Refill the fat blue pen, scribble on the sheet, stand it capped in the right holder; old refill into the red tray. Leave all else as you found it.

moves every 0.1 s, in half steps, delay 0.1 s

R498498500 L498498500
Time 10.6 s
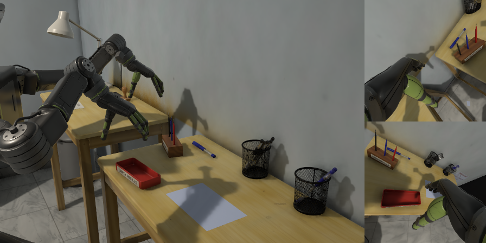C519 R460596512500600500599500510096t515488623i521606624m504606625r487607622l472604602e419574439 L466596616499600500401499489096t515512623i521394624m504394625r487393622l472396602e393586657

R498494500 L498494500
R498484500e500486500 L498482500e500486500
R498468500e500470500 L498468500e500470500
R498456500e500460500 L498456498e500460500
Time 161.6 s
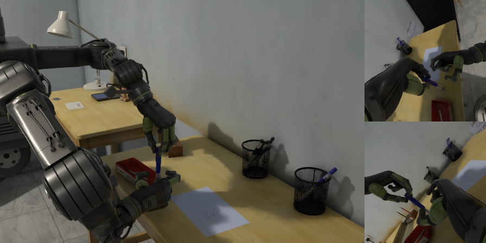C519 R486612484502490600600493497026t517519607i517575607m507544571r490541562l479540556e459568388 L485601493496600500413496549004t515462623i524443625m505443624r490458556l478458551e435549577

R497456447r500500502 L498388502e498426496
R495456447r500500502 L498386500e493406491
R495456447l500500502 L498386500e485392487
R496456451 L496392500e479400486
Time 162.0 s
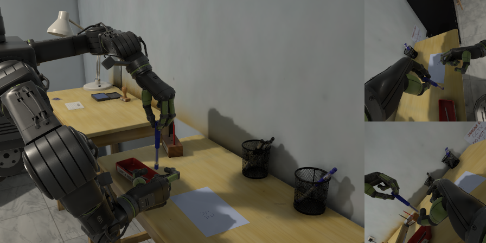C519 R485604472502490600600493497025t516519606i517575607m507543574r490541565l478540558e455555382 L485580494496600500413497549004t515462623i524443625m505443624r490458556l478458551e434534576

R499472470 L496432502e487442489
Rl501499501 L498474502e497480492
R500498502
hold
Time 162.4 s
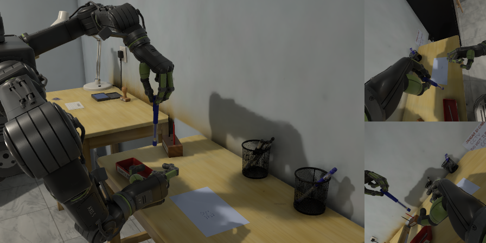C519 R485598465502490600600493497025t516519606i517575607m507543574r490541566l478539559e452546380 L485565493496600500413497548004t515462623i524443625m505443624r490458556l478458551e431520575

hold
hold
B500498500
B500492500
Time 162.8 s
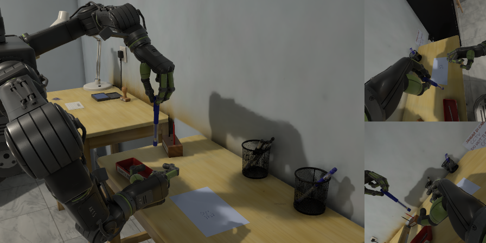C519 R485598465502490599600493497025t516519606i517575607m507543574r490541566l479539560e452546380 L485565493496600500413497549004t515462623i524443625m505443624r490458556l478458551e431520575

B500484500
R500500496 B499475500
B499466500
Lt500487495i498508497r500499499 B499459500
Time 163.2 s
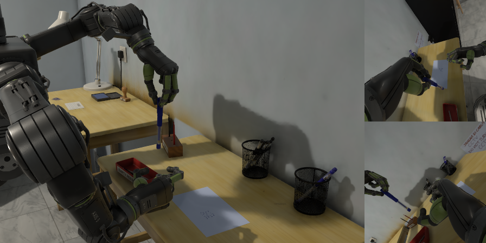C519 R488598459502490599600493497025t516519606i517575607m507543574r490541566l479539560e455546374 L489565487496600500413497549004t515462623i524443625m505443624r490458556l478458551e434520569

B499453500
B499449500
B499446500
B499445500
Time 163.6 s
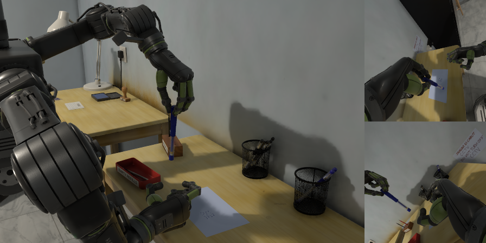C519 R498598440502490599600493497025t516519606i517575607m507543574r490541566l479539560e464546357 L498565468496600500413497549004t515462623i524443625m505443624r490457556l478458551e443520551

B499444500
B499445500
B499446500
B499451500
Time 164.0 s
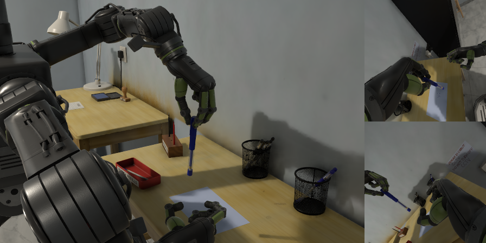C519 R509598418502490599600493497025t516519606i517575607m507543574r490541566l479539560e475546335 L509565447496600500413496548004t515462623i524443625m505443624r490457556l478458551e454520531

B499456500
B500462500
B500469501
B500477501
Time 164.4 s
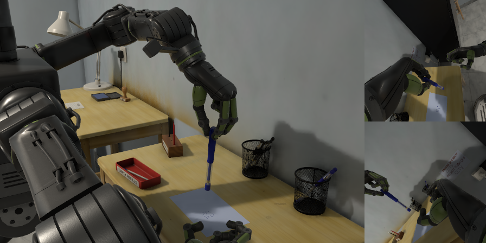C519 R518598402502490599600493497025t516519606i517575607m507543574r490541566l479539560e484546318 L518565430496600501413496548004t515462623i524443625m505443624r490457556l478458551e463520514

B499486500
hold
hold
hold
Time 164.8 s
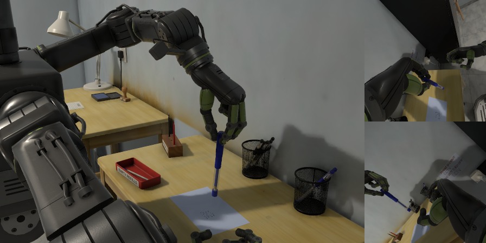C519 R520598397502490599600493497025t516519606i517575607m507543574r490541566l479539560e488546312 L520565426496600500413496548004t515462623i524443625m505443624r490457556l478458551e466520508

hold
hold
hold
hold
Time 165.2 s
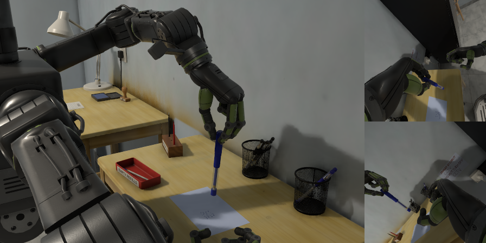C519 R520598398502490599600493497025t516519606i517575607m507543574r490541566l479539560e487546312 L520565426496600500413496548004t515462623i524443625m505443624r490457556l478458551e466520507

hold
hold
L533500531498488496500
L569504561499478492500
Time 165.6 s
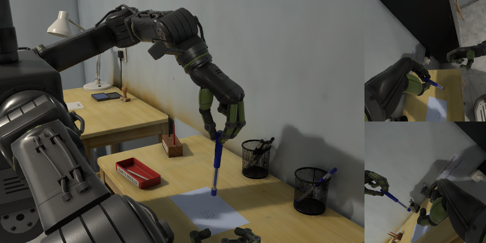C519 R520598398502490599600493497025t516519606i517575607m507543574r490541566l479539560e487546312 L521565427497600500412497548004t515462623i524443625m505443624r490457556l478458551e466520507

L584506574499474490500
L582506574499472490500e499510508
L582504574497472490500e502510504
L580504572497474488500e504510500
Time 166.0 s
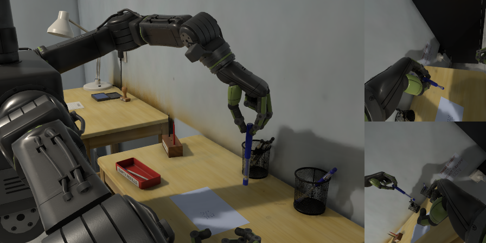C519 R520598398502490599600493497025t516519606i517575607m507543574r490541566l479539560e487546312 L539567442503600499404504529004t515462623i524443625m505443624r490457556l478458551e466523510

R498498500 L580504572499474488500
L580504572499472488500
L582504570499474490500
L582504570499476490500
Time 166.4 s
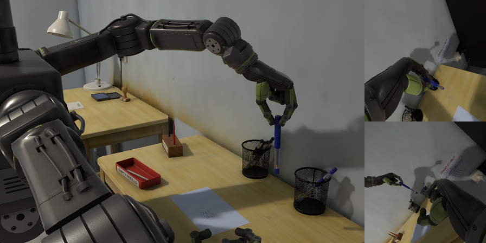C519 R520598398502490599600493497025t516519606i517575607m507543574r490541566l479539560e487546312 L557568457512599499401512510004t515462623i524443625m505443624r490457556l478458551e467526510

L581504564499486492500
L577504555500494496500
L553504535
L519500514
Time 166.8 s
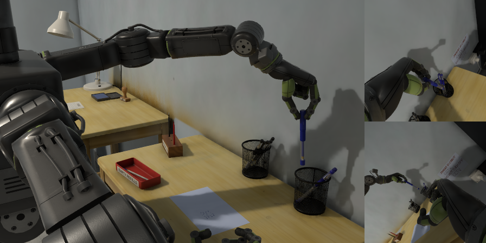C519 R520598398502490599600493497025t516519606i517575607m507543574r490541566l479539560e487546312 L575569471515599500401515501004t515462623i524443625m505443624r490457556l478458551e472532501

L500496502
hold
hold
hold
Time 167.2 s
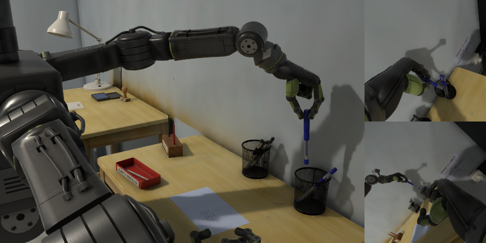C519 R520598398502490599600493497025t516519606i517575607m507543574r490541566l479539560e487546312 L576569471515599500401515501004t515462623i524443625m505443624r490457556l478458551e473533498

L492510495
L489526493502500500500e497504508
L492550497e499516506
L500568502e504534500
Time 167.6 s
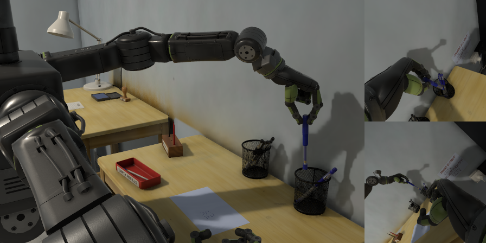C519 R520598398502490599600493497025t516519606i517575607m507543574r490541566l479539560e487546312 L575574470515599501401515501004t515462623i524443625m505443624r490457556l478458551e473534500

L504580502
L504580500t500488496m500508496
L504578500
L502572502
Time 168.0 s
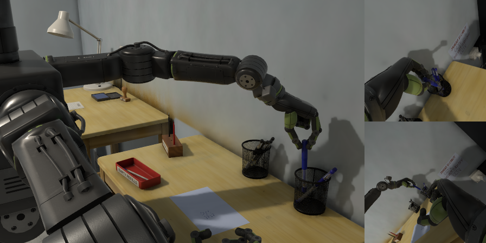C519 R520598398502490599600493497025t516519606i517575607m507543574r490541566l479539560e488546312 L576591470515599501401515501004t514462623i524443625m505443624r490457556l478458551e474542500

L500550504
L500526502
L500514502
L498510500
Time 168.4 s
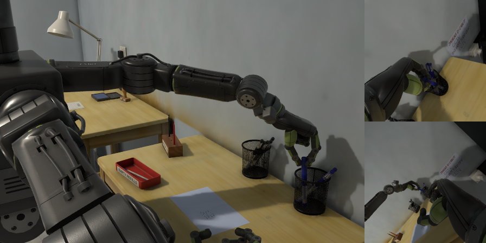C519 R520598398502490599600493497025t516519606i517575607m507543574r490541566l479539560e487546312 L577601471515599501401515501005t514463624i524443625m505443624r490457556l478458551e474549498

L498504500
hold
hold
L496500502
hold
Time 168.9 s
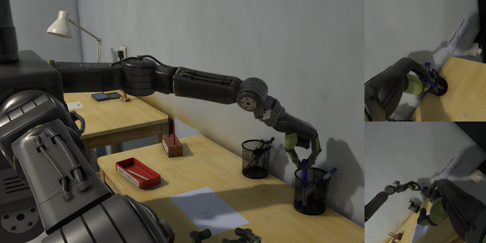C519 R520598398502490599600493497025t516519606i517575607m507543574r490541566l479539560e487546312 L577602471515599501401515501004t514463624i524443625m505443624r490457556l478458551e474550497

L496498502t501490497i499506498m500506497
L496496502t500497499i500502499m500502499
L496494502t500501500i500499500m500499500
L496492502t500503500i500496500m500497500
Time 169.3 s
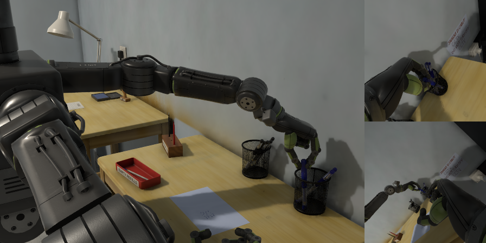C519 R520598398502490599600493497025t516519606i517575607m507543574r490541566l479539560e488546312 L577602471515599501401515501006t514464624i524443625m505443624r490457556l478458551e474550497

L496488502500502498500t500505500i500495500m500495500
L494476499t501515500i501485500m500485500r500502504l500502504
L494462499t501513500i500487500r500501503l500501503
L494456499m501491501r500502507l501502506
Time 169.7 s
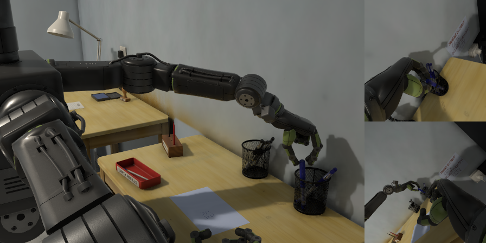C519 R520598398502490599600493497025t516519606i517575607m507543574r490541566l479539560e488546312 L577599471516599501401516502025t515473624i524433625m505433624r490459558l478460553e474549499

L488456497t500503500i499498500r500501504l501501504
L460458478l500500503
L428464457r500500502l500500502e483484553
L408466447r500500502
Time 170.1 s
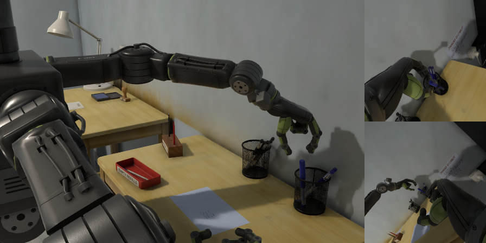C519 R520598398502490599600493497025t516519606i517575607m507543574r490541566l479539560e487546312 L571590467516599501401516502036t515479624i524428625m506428625r490460562l478461557e472544503

L411466446r500500502
L441476464r500500502l501500501
L475490486r500500502
hold
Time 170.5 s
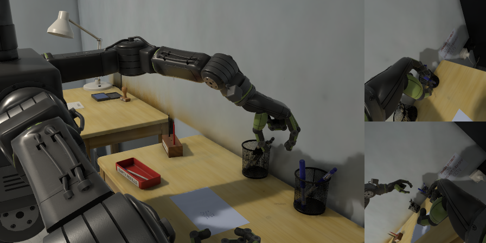C519 R520598398502490599600493497025t516519606i517575607m507543574r490541566l479539560e488546313 L557585459516599501401516502036t515479624i524428625m506428625r490460565l479461559e469540512

hold
hold
hold
hold
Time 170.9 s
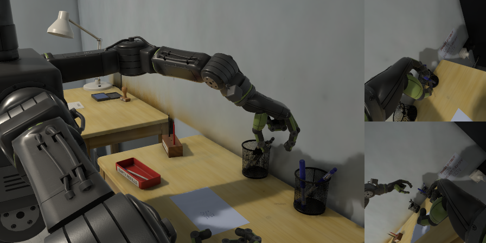C519 R520598398502490599600493497025t516519606i517575607m507543574r490541566l479539560e488546313 L557585458516599501401516502036t515479624i524428625m506428625r490460566l479461559e469540512

hold
hold
hold
hold
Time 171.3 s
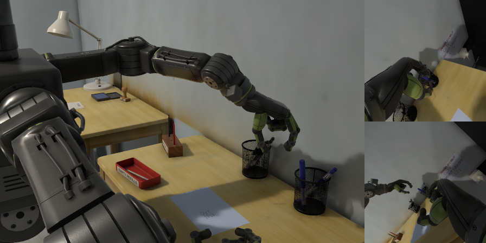C519 R520598398502490599600493497025t516519606i517575607m507543574r490541566l479539560e488546313 L557585458516599501401516502036t515479624i524428625m506428625r490460566l479461559e469540512

hold
hold
hold
hold
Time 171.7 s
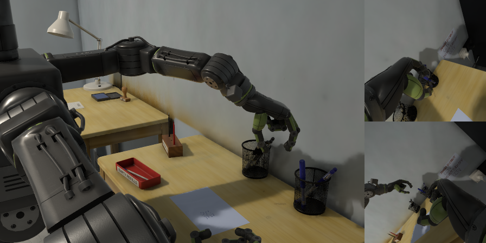C519 R520598398502490599600493497025t516519606i517575607m507543574r490541566l479539560e488546313 L557585458516599501401516502036t515479624i524428625m506428625r490460566l479461559e469540512

done
